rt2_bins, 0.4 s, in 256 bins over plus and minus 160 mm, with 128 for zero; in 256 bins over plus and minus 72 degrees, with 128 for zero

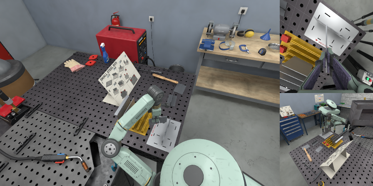R 504 -256 167, 1 0 -100, -78 62 -1, 3. Base. Camera 157 178 1001, 50 -47 -72, -73 -68 -7

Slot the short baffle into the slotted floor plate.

0 97 133 129 128 128 85 255 128 128 128
